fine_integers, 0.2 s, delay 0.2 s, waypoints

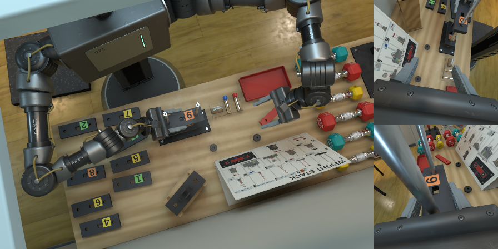R 404 91 189, 14 90 -41, 99 -15 0, 56. L 527 342 287, -10 -63 -77, -99 15 0, 72. Base. Camera 620 11 1311, -16 8 -98, 42 91 0
40446,9059,18884,-16435,-14143,-10673,5593,52686,34223,28654,16594,-19334,6018,7184,0,0,0

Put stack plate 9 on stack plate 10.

40273,8923,10681,-16463,-13961,-10830,4592,52590,34184,28665,16580,-19355,5979,7184,24,0,0
